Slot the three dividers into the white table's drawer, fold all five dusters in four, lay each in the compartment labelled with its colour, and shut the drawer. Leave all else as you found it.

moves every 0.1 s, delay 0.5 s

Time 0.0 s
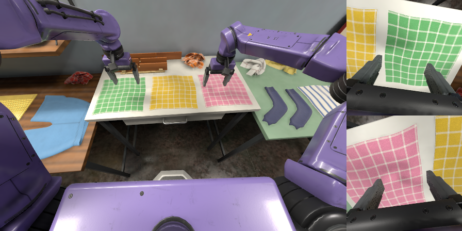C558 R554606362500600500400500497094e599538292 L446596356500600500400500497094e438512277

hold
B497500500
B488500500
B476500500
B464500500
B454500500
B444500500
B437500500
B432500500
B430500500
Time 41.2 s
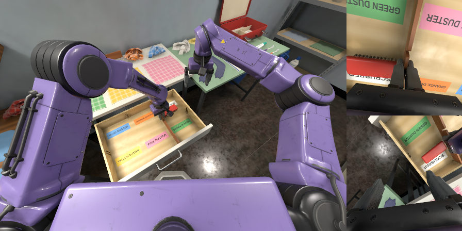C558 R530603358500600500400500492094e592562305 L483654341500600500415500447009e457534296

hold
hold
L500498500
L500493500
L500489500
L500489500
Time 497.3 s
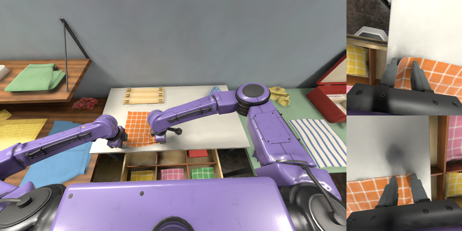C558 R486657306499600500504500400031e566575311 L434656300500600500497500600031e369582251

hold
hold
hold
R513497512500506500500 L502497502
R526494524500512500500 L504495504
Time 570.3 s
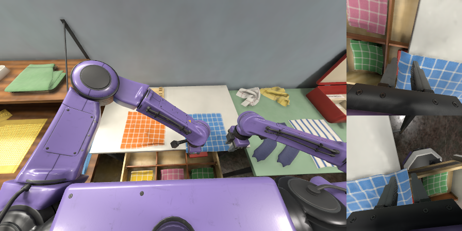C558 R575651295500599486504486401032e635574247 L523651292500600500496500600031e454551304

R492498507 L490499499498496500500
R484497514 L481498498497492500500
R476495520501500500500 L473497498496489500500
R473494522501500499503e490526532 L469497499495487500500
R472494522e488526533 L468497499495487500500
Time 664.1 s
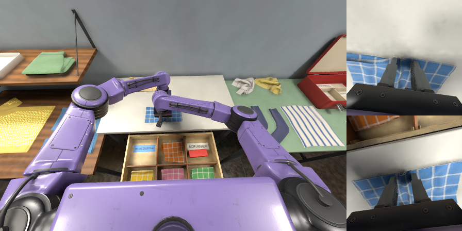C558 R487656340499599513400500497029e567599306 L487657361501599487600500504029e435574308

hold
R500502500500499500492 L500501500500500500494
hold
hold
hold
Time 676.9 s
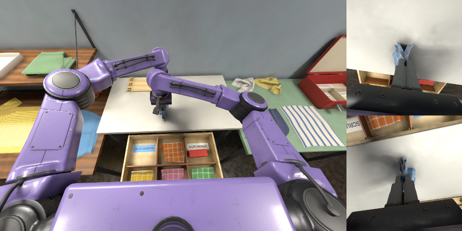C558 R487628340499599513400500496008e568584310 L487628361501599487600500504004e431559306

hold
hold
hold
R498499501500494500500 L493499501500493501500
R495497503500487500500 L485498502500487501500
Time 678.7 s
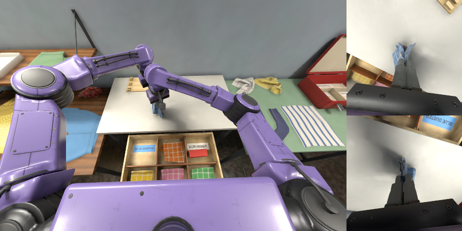C558 R482626344494599511412500452008e563587310 L472626362506599488588500548004e419554303

R488500510500478500500 L478499498500477500500
R488500511501478501500 L479500497499478500500
R488499511501478501500e482501498 L479500497499478500500
R487500512501478501500e480501497 L479500497499478500500
R487500511500478500500e478500496 L479500497500478500500
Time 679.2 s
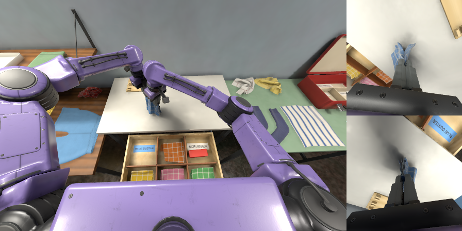C558 R478626347491599509431500428008e558589309 L463626362510599491570500572004e411552300

R486500512500478500500 L480499497500478500500
R486500512501478500500 L480500496500478500500
R485499512501478500500 L481499496500478500500
R485500512501477500500 L482500496500477501500
R484499512500477500500 L483500496500477500500
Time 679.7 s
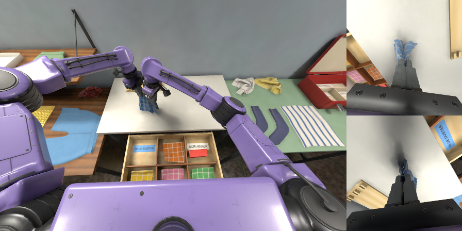C558 R473626352488599505458500409008e549589308 L453626361512599494542500591004e404549295

R484500511500479500500 L483501495500478500500
R488502502501485501500 L488503490500485500500e486498488
R494505491501491500500 L493505484
R499508482 L499507479
R502509477 L501508476
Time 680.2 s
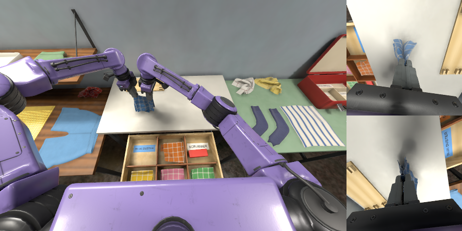C558 R467626357487599501487500401008e539585306 L446626360513599498513500599004e399546290

R502510475 L502509474
R501510473 L501510474
R501510473 L501510473
R501509472 L501510473
R502510473 L501509473
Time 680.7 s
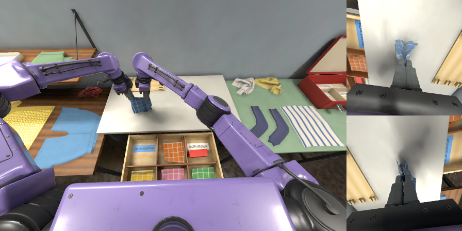C558 R464627355487599500504500400008e538585306 L442627355513599501497500600004e394545286

R502510473 L502509473
R501511472e513513499 L501510472e488503488
R501512471e512514498 L501512471e487504487
R501512470e511514498 L501513470499499500500
R501513471e511512498 L501513470
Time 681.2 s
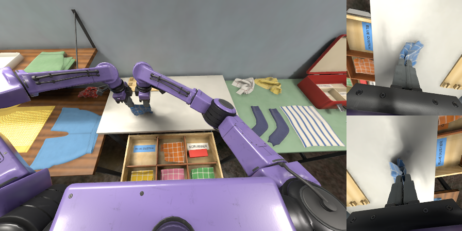C558 R464631345487599500504501400007e545590307 L443631345513599501497500600004e390545281

R501513470e510511498 L502513471
R502513470e510511497 L502513470500500500500
R502516468e510513496 L502516468
R501518466e509514495 L501518466
R501520465 L501520464
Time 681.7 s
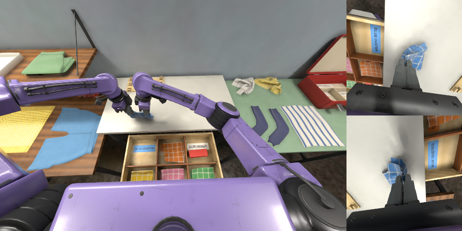C558 R464636334487599500504501400007e550595306 L443636334513599500497500600004e385546276

R501520466 L501519466
R501515475 L501514474
R501509485 L501508485
hold
hold
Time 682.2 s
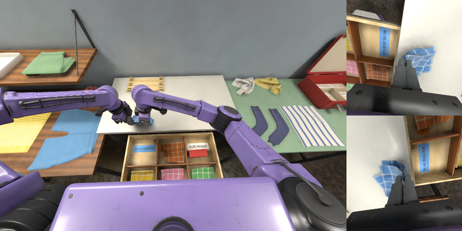C558 R465642322487599500504500400007e553600305 L443642322513599500496500600004e381548271

hold
hold
R500506498 L500507499
R501513497e501509496 L500513497
R501519496e502513494 L500519496
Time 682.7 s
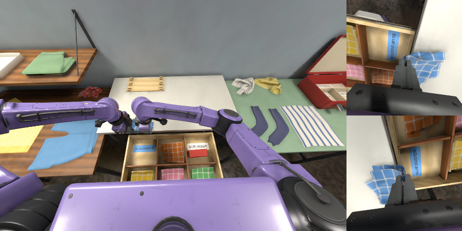C558 R465646315487599500504500400007e555602304 L444646314513599501496500600004e379549270

R501520496500500501507e502514493 L500520495500500500510
R500515495 L500515495
R500508495500500500514 L501508495500500500514
R500503494 L501503495
R500499495 L501499495
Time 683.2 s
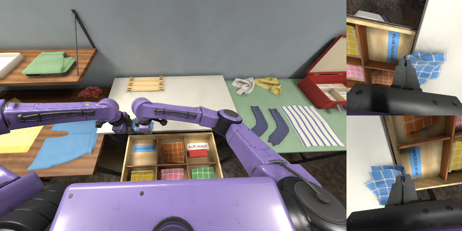C558 R465648314487599500504500400007e555604304 L444648313513599500496500600004e379550271

R501491496 L499491497
R503483498 L498483498e492499486
R504476499 L497476499
R506474500500500500507e505489506 L497474500500501500500
R515477502e514490506 L497478505500508501500
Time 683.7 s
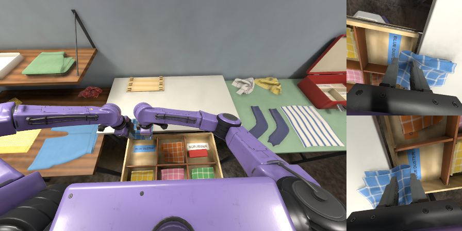C558 R465653312487599499504500400028e555606302 L444653311513599500496500600028e380551272

R526482505e524494504 L498485510500515501500
R536486508e534495503 L499491514500521502500
R540488509e537495502 L500494516500524502500
R541488509e538495500 L501495516500525502500
R541488508e538494499 L501495516501525502500
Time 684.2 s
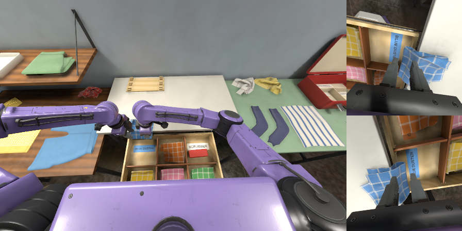C558 R466646312487599500504500400035e557602304 L443646311513599500497500600028e377550267

R541488507e538494497 L501495516501525502500
R541489507e538492496 L501496516501525502500
R542489508e538493494 L502497516501525502500
R542489508e538493492 L503497517501525502500
R541489508e537492491 L504498517501525501500
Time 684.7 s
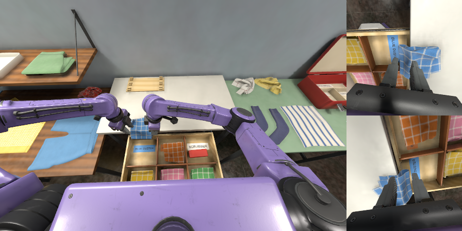C558 R480640314487599500504500400035e570600305 L442642316511599497525500597028e380549270

R541489508e536492489 L504499516501525501500
R541489508e535492488 L505500516502525501500
R541488508e535493486 L506501516502525502500
R541489508 L507502517502525501500
R539489507 L508502517502524501500
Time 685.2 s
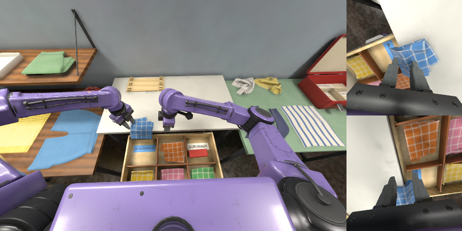C558 R496636317487599500504500400035e585598303 L443641322507600495556500583028e384549276

R529492505 L508503517502524501500
L509504516502525501500
L509505517502525501500
L510505517502525501500
R500500501 L511506517502525500500
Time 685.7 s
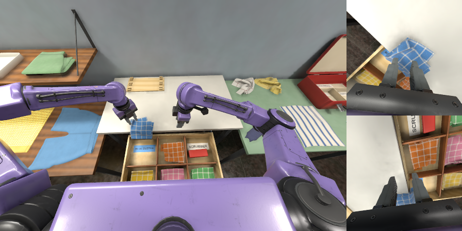C558 R510632320487599500504500400035e596595298 L445641328504600495578500563028e387550281

L511506517503525500500
L512507516503525500500e508512511
L511507515503524500500
L508505512502517500500
L505503507501510500500
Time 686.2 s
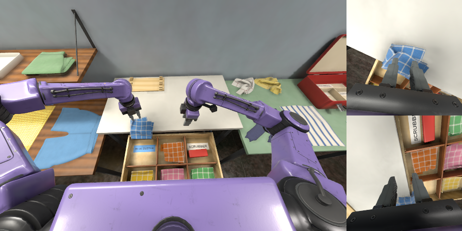C558 R517630321487599500504500400035e602593296 L448643335501600496594500533028e392551286

hold
hold
hold
hold
L500508499500497500500
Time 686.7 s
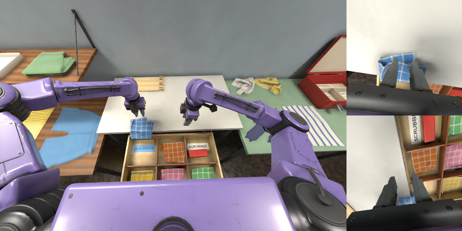C558 R517630322487599500504500400035e602593296 L453645341500600499600500502028e395555291

L500516498500495500500
L501524497500493500500
L502526498500493500500
L501522498
L500515499500497500500
L500510499
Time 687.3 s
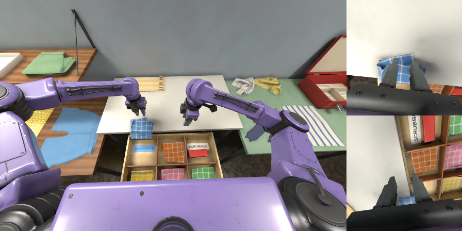C558 R517630322487599500504500400035e602593296 L453647342500600500600500499028e396556292

L500508500
L500507500
L501507500
L500505500
hold
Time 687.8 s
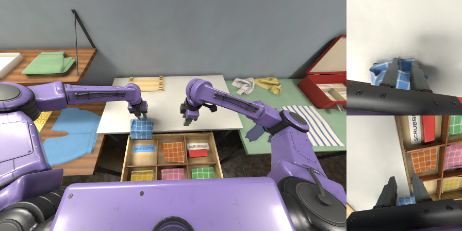C558 R517630322487599500504500400035e602593296 L454654341500600500600500506028e398559294

hold
L500503500500500500496
hold
hold
hold
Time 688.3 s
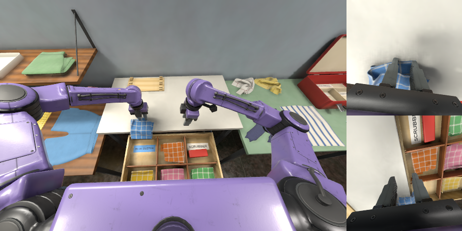C558 R517630322487599500504500400035e602593296 L454657341500600500600500507028e398560294

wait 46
L500502500500500500496
hold
hold
hold
L499502500500500500496
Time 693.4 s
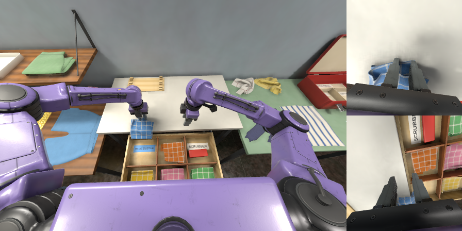C558 R517630322487599500504500400035e602593296 L454657341500600500600500507024e399560295

hold
L499502500500500500497
hold
L499502500500500500497
hold
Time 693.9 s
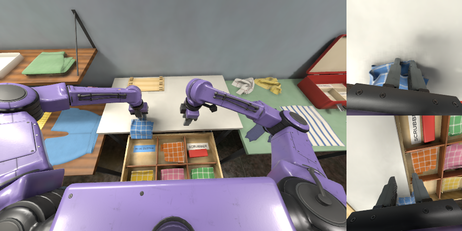C558 R517630322487599500504500400035e602593296 L454657341500600500600500507017e398560295

L499502500500500500497
hold
hold
hold
L500502500500500500497
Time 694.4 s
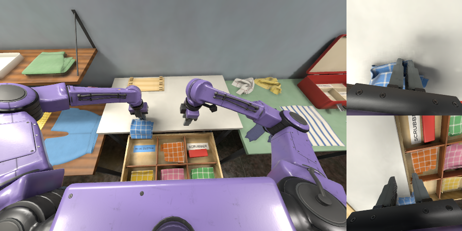C558 R517630322487599500504500400035e602593296 L454657341500600500600500507011e398560294

hold
hold
hold
hold
hold
hold
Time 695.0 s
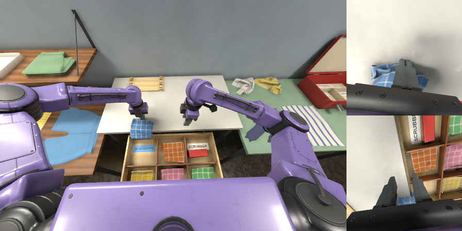C558 R517630322487599500504500400035e602593296 L454657341500600500600500507002e398560294

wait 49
L500496507
L502490513e504501503
L503484520
L504480521
L506476519
L508471517
L509468515
L509466515
L510466515
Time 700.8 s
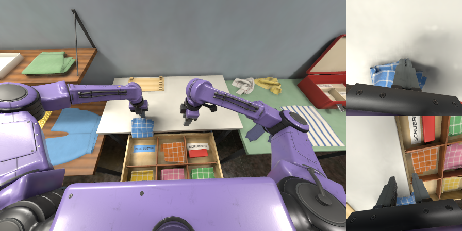C558 R517630322487599500504500400035e602593296 L454653346500600500600500507002e400560295

L509465515
L510466514e510491503
L510465514
L511462509
L512457505
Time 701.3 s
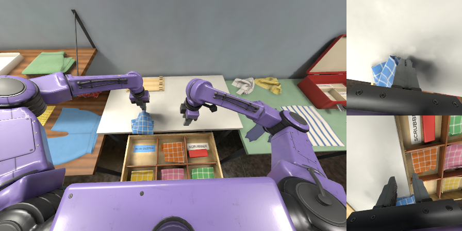C558 R517630322487599500504500400035e602593296 L457643352500600500600500507002e403556296

L513453502
L513452500
L513452499
L513452499
L513452499e511482497
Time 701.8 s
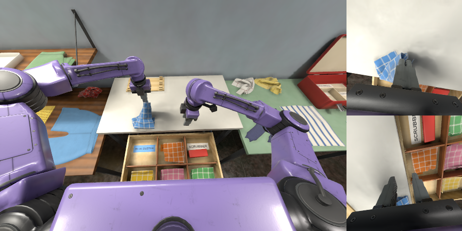C558 R517630321487599500504500400035e602593296 L462627357500600500600500507002e407550297

L514452499
L514452498
L514451499
L514451498
L513452499
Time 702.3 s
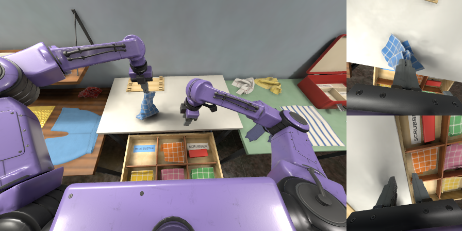C558 R517630322487599500504500400035e602593296 L466610357500600500600500507002e410543295

L513455498
L513459497
L513462496
L512463496e516489497
L512464496e516490498
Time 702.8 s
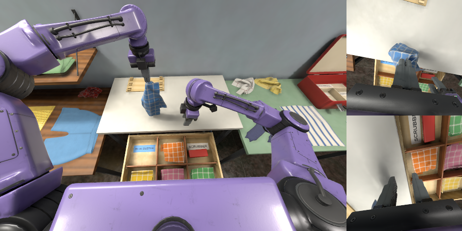C558 R517630322487599500504500400035e602593296 L472590356500600500600500507002e416534293

L512464497
L512464497
L512466497
L509475497
L505486498
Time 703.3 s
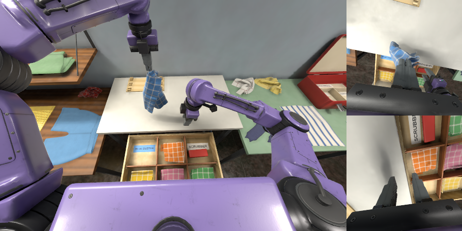C558 R517630322487599500504500400035e602593296 L476576355500600500600500507002e422529292

hold
L500498500
hold
hold
hold
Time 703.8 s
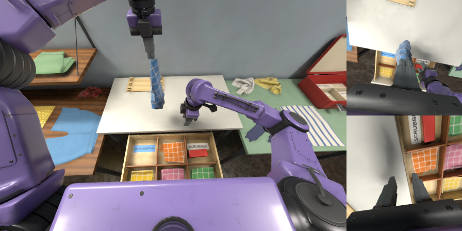C558 R517630322487599500504500400035e602593296 L481563354500600500600500507002e428525290

hold
hold
hold
hold
hold
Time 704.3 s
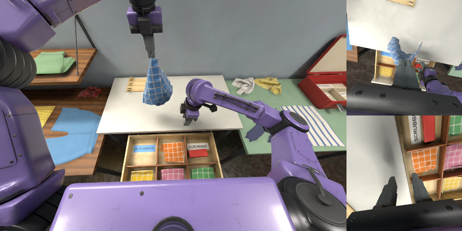C558 R517630322487599500504500400035e602593296 L481562354500600500600500507002e429524290

hold
hold
hold
hold
hold
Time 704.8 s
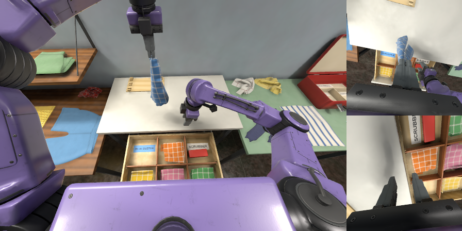C558 R517630322487599500504500400035e602593296 L481562354500600500600500507002e429524290

hold
hold
hold
hold
hold
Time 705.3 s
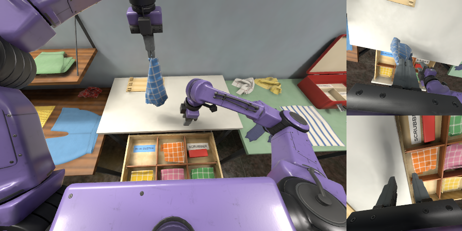C558 R517630322487599500504500400035e602593296 L481562354500600500600500507002e429524290

hold
hold
hold
hold
hold
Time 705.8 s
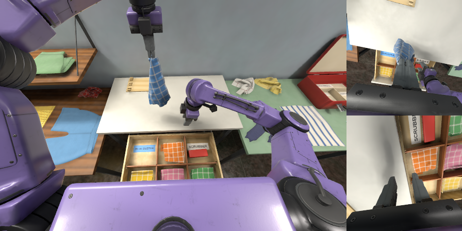C558 R517630322487599500504500400035e602593296 L481562354500600500600500507002e429524290

hold
hold
hold
hold
hold
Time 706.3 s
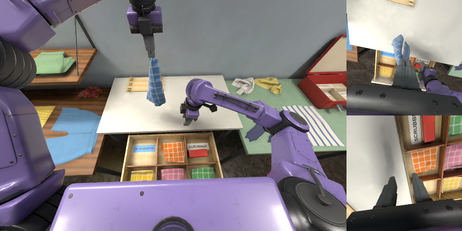C558 R517630322487599500504500400035e602593296 L481562354500600500600500507002e429524290

hold
hold
hold
hold
hold
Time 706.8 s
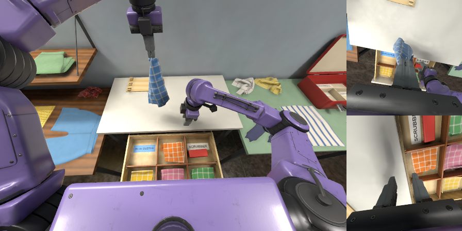C558 R517630322487599500504500400035e602593296 L481562354500600500600500507002e429524290

hold
hold
hold
hold
hold
